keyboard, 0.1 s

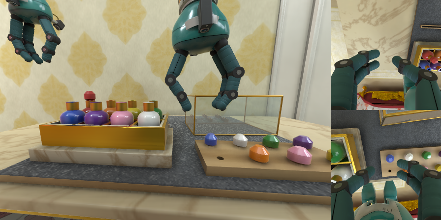R 67 13 198, 10 100 0, 99 -10 -8, 39, tips 0 -29 145, 12 28 146, -12 28 147. L -339 -102 314, 1 100 1, 100 -1 -9, 22, tips 0 20 145, 12 -19 146, -12 -19 147. Base. Head 5 8. Camera 919, 0 14 99, 100 0 0

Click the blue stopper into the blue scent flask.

R> d3 f7 s1
